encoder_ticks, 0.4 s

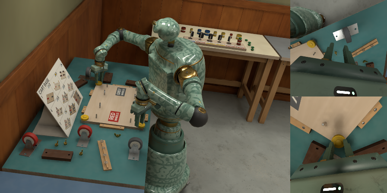R joints 91 72 -94 120 -128 97 -93, 410 -334 48, 0 0 -100, 92 39 0, 30. L joints 75 73 -53 125 140 -132 38, 390 337 159, 0 0 -100, 87 49 -1, 31. Torso joints 287. Base. Camera 962 1501 1073, -39 -77 -50, -92 38 12
3084,2867,980,3417,590,3155,987,30,2896,2877,1444,3473,3644,545,2482,31,287,0,0,2048

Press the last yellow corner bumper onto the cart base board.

3075,2866,978,3414,587,3145,991,0,2897,2876,1443,3472,3645,543,2483,31,287,0,0,2048
